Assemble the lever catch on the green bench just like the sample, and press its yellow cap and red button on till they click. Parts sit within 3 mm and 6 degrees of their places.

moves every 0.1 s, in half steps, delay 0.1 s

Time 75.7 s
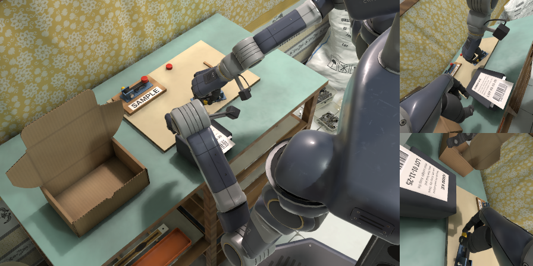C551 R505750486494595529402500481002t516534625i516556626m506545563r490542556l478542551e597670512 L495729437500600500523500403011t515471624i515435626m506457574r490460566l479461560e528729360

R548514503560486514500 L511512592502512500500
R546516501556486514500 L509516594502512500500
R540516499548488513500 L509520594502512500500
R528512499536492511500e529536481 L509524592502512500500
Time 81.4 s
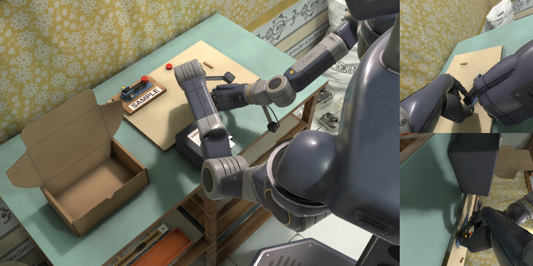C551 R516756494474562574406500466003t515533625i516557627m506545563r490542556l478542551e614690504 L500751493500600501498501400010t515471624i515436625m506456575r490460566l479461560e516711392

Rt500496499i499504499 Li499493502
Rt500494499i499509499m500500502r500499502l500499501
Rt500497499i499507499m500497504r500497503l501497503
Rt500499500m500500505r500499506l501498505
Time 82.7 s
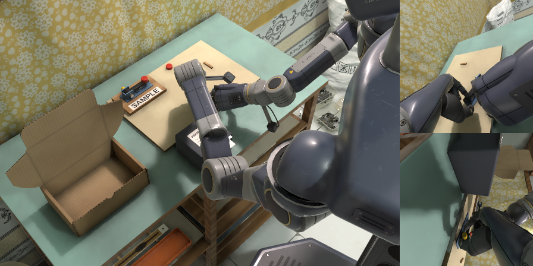C551 R516756494474562574406500466012t515528624i515566625m507543574r490540565l478539559e613690504 L500751493500600501498501400010t515471624i515436626m506457574r490460566l479461560e516711392

R502490492 L500492496t500518500i500468497
R504482486l501500501 L502476496i501479498
R507474482 L500464498i501501501
R507470478 L500468496i500510502
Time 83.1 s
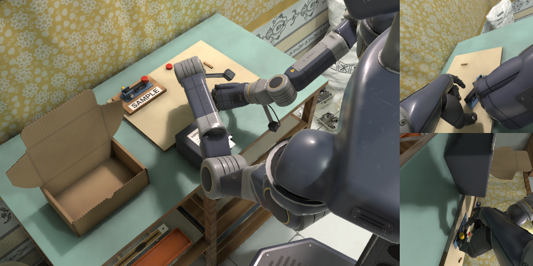C551 R516753492474562574406500466017t515524624i515570625m507543574r490540566l479539559e614689505 L500748492500600500498500400044t515489624i515404623m506456574r490460566l479461560e516711392

R507472480 L500478496i500511501
R504480486
R504486500498502500500 Li500502500
R506490516496504500500
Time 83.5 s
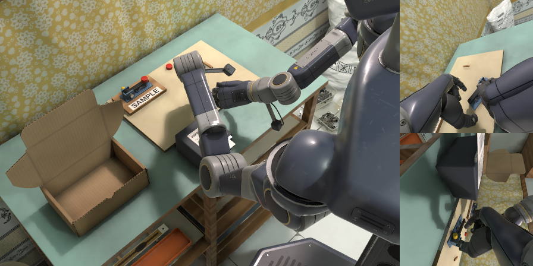C551 R518748489474563573406500466017t515524624i515570625m507543574r490540566l479539560e614688505 L499745492500600500498500400040t515491624i515416625m506456574r490460566l479461560e515710393

R511490538492510498500 L502498498
R518484565486516496500e520448515
R516482584480520493500
R505482594474526493500
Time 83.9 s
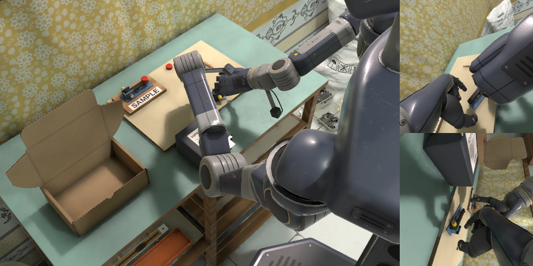C551 R521746501482569570403500475017t515524624i515570625m507543574r490540566l479539560e617681507 L500745492500600500498500400039t515490624i515416625m506456574r490460566l479461560e515710393

R487484596468532495500
R467486593464536497500
R449490589462538501500e429440518
R438492584460540503500
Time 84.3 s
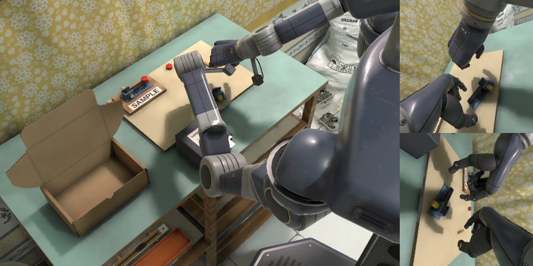C551 R517744522500585553400500500017t515524624i515570625m507543574r490540566l479539560e613666511 L500745492500600500498500400039t515490624i515416625m506456574r490460566l479461560e515710393

R428494576460542507500
R420498566462542511500
R417504550464538511500
R411510532468532513500e414536484
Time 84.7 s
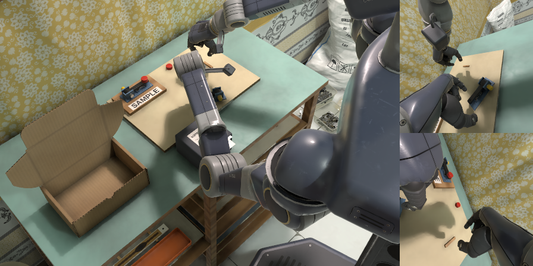C551 R500744537507597523405500531017t515524624i515570625m507543574r490540566l479539560e594659513 L499745492500600500498500400039t515490624i515416625m506456574r490460566l479461560e515710393

R412514512474528511500 L508498500500494500500
R414516496480524509500 L520496509500486500500
R430518488486518508500 L539496519500474500500
R454514489492512506500 L557498530500462500500
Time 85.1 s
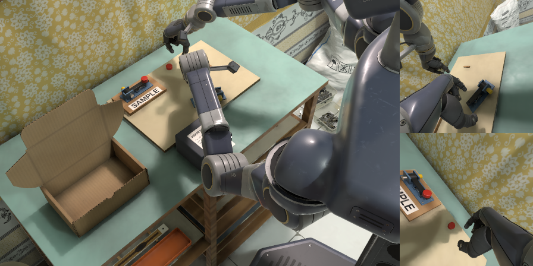C551 R479746539502600503413500549017t515524624i515570625m507543574r490540566l479539560e576668508 L502745494500600500506500400039t515490624i515416625m506456575r490460566l479461560e516710393

R478508491496506504500 L559502532500460500500
L547504525502468502500
R500500496 L528504513502480502500
L510502502
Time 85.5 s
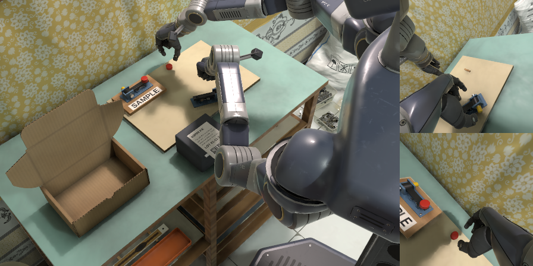C551 R475748538500600500415500553017t515524624i515570625m507543574r490540566l479539560e569671504 L513745501500600500531500405039t515490624i515416625m506456574r490460566l479461560e523709398

hold
hold
hold
hold
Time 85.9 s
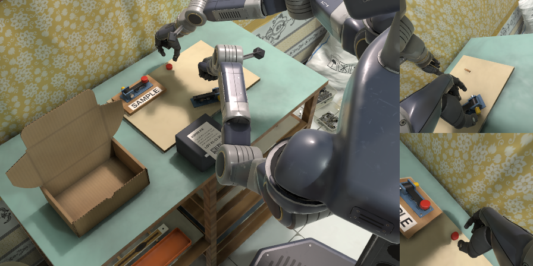C551 R474748538500600500415500553017t515524624i515570625m507543574r490540566l479539560e569671504 L514746501500600500533500406039t515490624i515416625m506456574r490460566l479461560e524709399

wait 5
R502496496
hold
R502496496
hold
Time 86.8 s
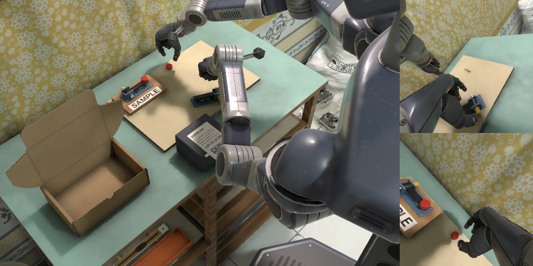C551 R475748538500600500415500553017t515524624i515570625m507543574r490540566l479539560e569671504 L514746501500600500533500405039t515490624i515416625m506456574r490460566l479461560e524709398

hold
R500512494500502500500 L500508496
R498526492 L500520496
R496532490 L500526498498500498500
R496528492 L502526498
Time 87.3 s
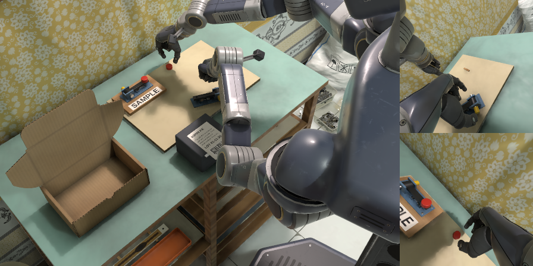C551 R475751537500600500416500553017t515524624i515570625m507543574r490540566l479539560e568673503 L514748501500600500533500405039t515490624i515416625m506456574r490460566l479461560e524710398

R498522492 L502524498
R500516492 L500522496
R500506494 L500512496
hold
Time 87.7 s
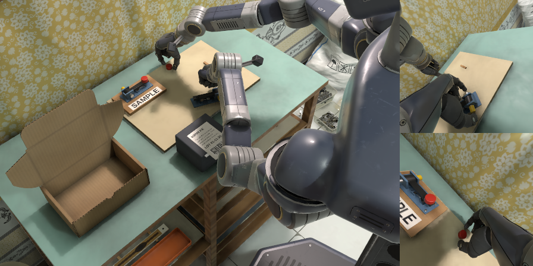C551 R474757536500600500415500553017t515524624i515570625m507543574r490540566l479539560e566677501 L514754501501600499533499405039t515490624i515416625m506456574r490460566l479461560e525710398

hold
Lt500496500i500505500
Lt500489500i500511500
Lt500491500i501509500m500500499r500500499l500500499
Lt500499500i500502500m500500499
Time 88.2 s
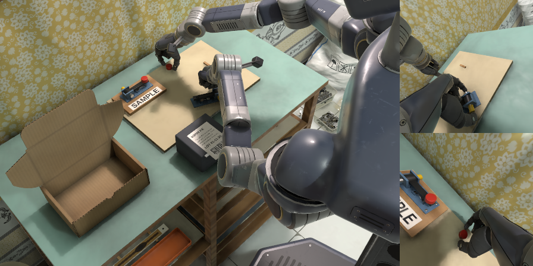C551 R474757536500600500415500553017t515524624i515569625m507543574r490540566l479539560e566677501 L514754501501600499533499405033t515487624i515420625m506456574r490460566l479461560e525710398

Lt500491499i501511499
Lt502476495i503525494m500500497r500500497l501500498
Lt504463489i505537488l501500497
Lm500500497r500500497
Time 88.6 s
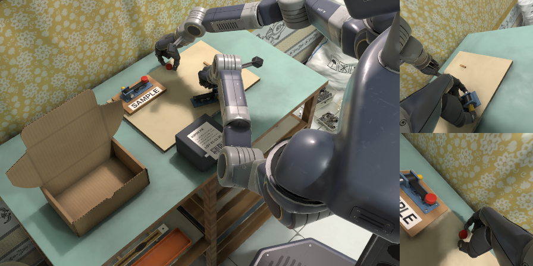C551 R474757536500600500415500553017t515524624i515569625m507543574r490540566l479539560e566677501 L514754501501600499533499405029t515484624i515424625m506456573r490460565l479461559e525710398

Lt504464489i503535488m500500497r500500497l501500497
Lt504466490i499534488m500500497r500500497
Lt505468491i497533489m500500497r500500497l500499498
Lt506471492i497531490m500500497r500500497l500500498
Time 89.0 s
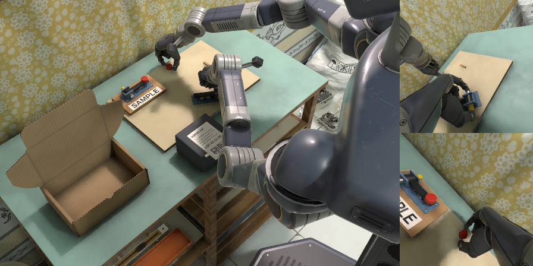C551 R474757536500600500415500553017t515524624i515569625m507543574r490540566l479539560e566677501 L514754501501600499533499405027t513482624i521425626m506456569r490460561l479461555e525710398

Lt505474494i502526493m500500497l500500498
Lt499496500i502502500m500500506r500500507l500501506
Li502503501m500500506r499498506l499499505
Lt497494500m500500506r499499506l500500506
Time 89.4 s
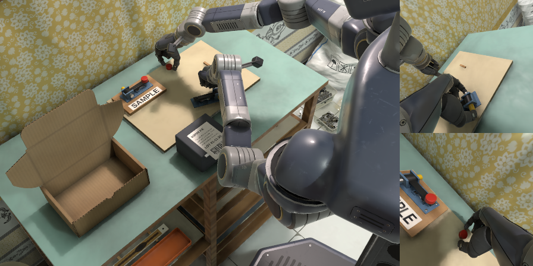C551 R474757536500600500415500553017t515524624i515569625m507543574r490540566l479539560e566677501 L514754501501600499533499405028t517484624i514425625m506457567r491460560l479461554e525710398

Li501505500m500500503r500500502l500500502
Rt500503500i500497500 Lt498498500i501500500
Rt500505500i500495500 Lt499504499i501494499
Lt499505499i500493499
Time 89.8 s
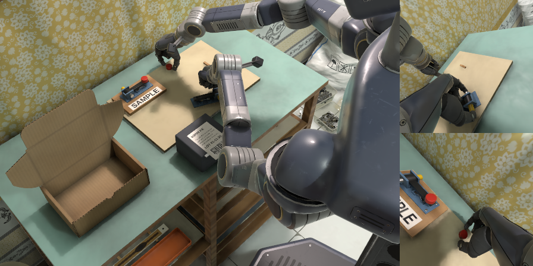C551 R474757536500600500415500553017t515524624i515569625m507543574r490540566l479539560e566677501 L514754501501600499533499405029t514484625i515423626m506457574r490460566l478461560e525710398

Rt500504500i500495500 Lt500505499
Rt499504500i500495500 Lt501503500i499498500
Ri500494500
Rt500500499i500497500
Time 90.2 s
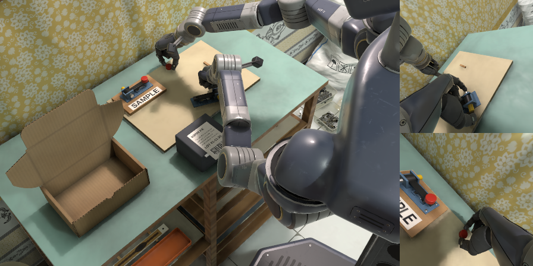C551 R474757536500600500415500553010t515529624i515565626m507543574r490540566l479539560e566677501 L514754501501600499533499405038t514489624i515416625m506457574r490460566l478461560e525710398

Rt501504499i501494498m500500499r500500499l500500499
Rt502509497i502490496m500500497r500500497l500500497
Rt501512497i502488496
Rt501512497i501490497m500500497r500500497l501500497
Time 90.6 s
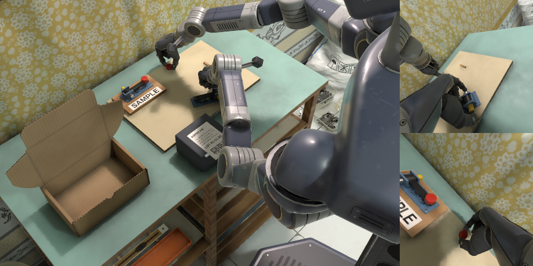C551 R474757536500600500415500553009t515529624i515562625m507543573r490540565l479539559e566677501 L514754501501600499533499405038t515490624i515416625m506457574r490460566l478461560e525710398

Ri501490497m500500497r500500497l501500497
Rm500500497
Rm500500497r500500497l500500498
Rm500500497r499500497l500500498
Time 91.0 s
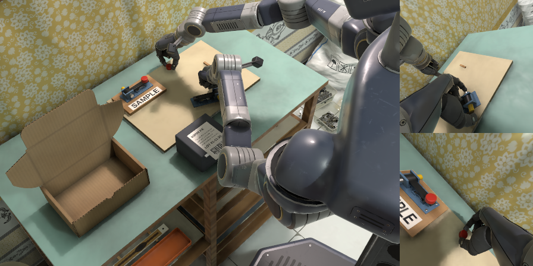C551 R474757536500600500415500553008t515530624i515562625m507544569r491540561l480539555e566677501 L514754501501600499533499405038t515490624i515416625m506457574r490460566l478461560e525710398

hold
Rm500500497r500501497l500501498 L502496498
L502490498
Rm500500497 L500476494
